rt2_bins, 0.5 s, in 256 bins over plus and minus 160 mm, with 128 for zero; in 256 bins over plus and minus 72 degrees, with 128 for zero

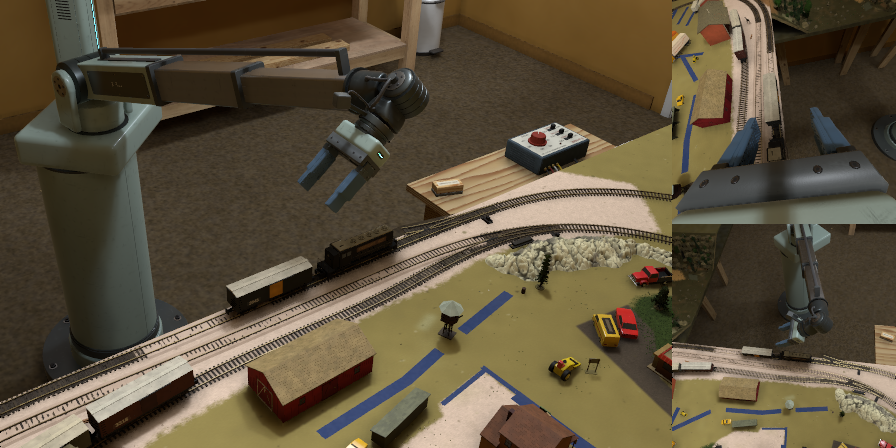R 768 -656 1151, -54 -55 -63, -71 70 0, 70. Camera 929 -1699 1821, -10 81 -57, 99 16 4

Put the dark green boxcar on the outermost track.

0 133 136 131 128 128 128 64
